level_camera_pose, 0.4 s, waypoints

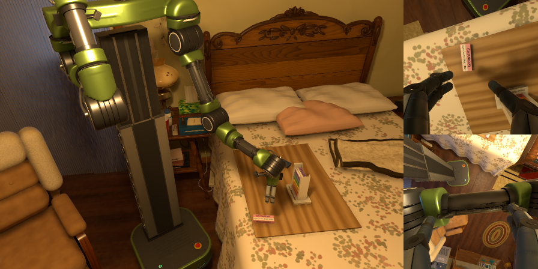R -389 259 867, 0 100 0, 49 0 -87, 126, tips 0 -75 146, 12 74 147, -12 74 147. L 254 969 931, -2 100 -1, 29 2 96, 63, tips 0 40 145, 12 -40 147, -12 -40 147. Base. Camera 1881, -4 55 83, 100 7 0
R403565467500600500549500413126t500500500i500500500m500500500 L563742483498600499529502596063t500500500i500500500m500500500 B500500500

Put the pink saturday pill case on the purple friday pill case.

L556747479500600501513499599064
